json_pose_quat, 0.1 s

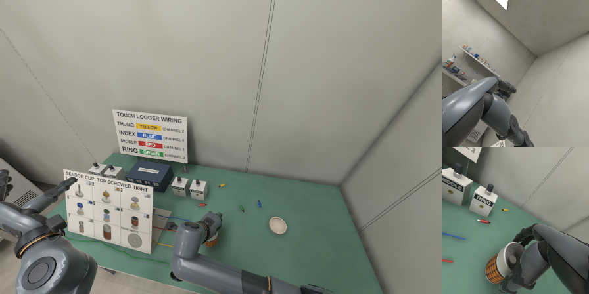R 412 -1 101, 1 -1 -100, 76 -64 1, 79, tips 17 -1 124, 28 94 125, 6 94 125, -13 40 66. L 429 388 469, 99 12 -3, 10 -92 -38, 96, tips 17 13 122, 29 -106 123, 6 -107 125, -18 -107 121. Base. Camera 134 -10 778, 75 -10 -65, -13 -99 0
{"right": {"position": [0.412, -0.001, 0.101], "rotation": [0.006, 0.907, 0.422, 0.001], "gripper": 0.079, "thumb": [0.017, -0.001, 0.124], "index": [0.028, 0.094, 0.125], "middle": [0.006, 0.094, 0.125], "ring": [-0.013, 0.040, 0.066]}, "left": {"position": [0.429, 0.388, 0.469], "rotation": [0.176, -0.712, 0.098, -0.673], "gripper": 0.096, "thumb": [0.017, 0.013, 0.122], "index": [0.029, -0.106, 0.123], "middle": [0.006, -0.107, 0.125], "ring": [-0.018, -0.107, 0.121]}, "base": [0.000, 0.000, 0.000]}

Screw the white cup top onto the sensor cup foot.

{"right": {"position": [0.413, -0.001, 0.101], "rotation": [0.004, 0.789, 0.615, -0.001], "index": [0.028, 0.095, 0.125], "ring": [-0.013, 0.040, 0.067]}, "left": {"position": [0.429, 0.387, 0.469]}}
